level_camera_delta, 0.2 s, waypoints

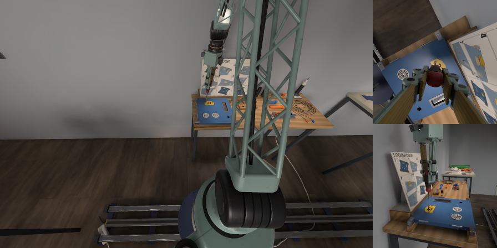R 171 536 831, -2 100 0, 57 1 82, 31. Base. Camera 774, 0 77 64, 100 0 0

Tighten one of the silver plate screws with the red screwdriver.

R500500500500459500491 B500500500
